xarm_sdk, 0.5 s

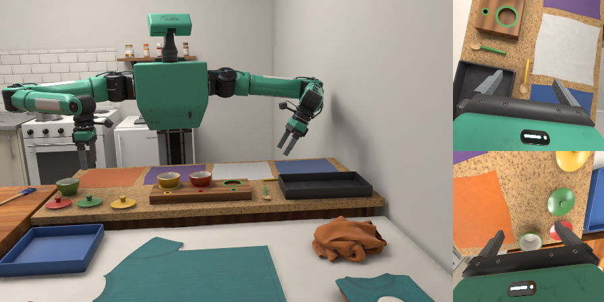R 473 -322 122, 1 0 -100, 100 -9 1, 110. L 492 406 129, -4 -50 -86, -100 10 -1, 110. Base. Camera 1919 -21 503, -96 14 -25, 15 99 -3
right.set_servo_cartesian([472.8, -322.2, 122.3, 179.3, 0.0, 84.6])
right.set_gripper_position(850)
left.set_servo_cartesian([492.0, 406.3, 129.5, -179.5, -30.3, -95.8])
left.set_gripper_position(850)
base.move(0.0, 0.0, 0.0)

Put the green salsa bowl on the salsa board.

right.set_servo_cartesian([457.5, -401.9, 106.6, 179.4, 0.2, 84.6])
left.set_servo_cartesian([491.9, 406.2, 130.1, -179.5, -30.3, -95.8])
base.move(0.2, -0.3, 0.0)
